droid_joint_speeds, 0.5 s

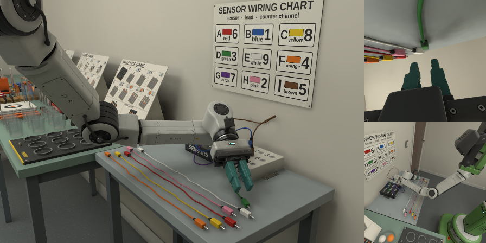R joints -41 37 67 68 -91 -88 -86, 783 -158 50, -26 -80 -54, 95 -30 0, 21. Torso joints 482. Base. Camera 289 -680 418, 50 82 -28, 85 -52 0

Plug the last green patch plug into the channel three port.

[0.09, 0.02, -0.02, -0.15, -0.02, 0.02, 0.12, 0.70, 0.000, 0.000, 0.000, 0.000]
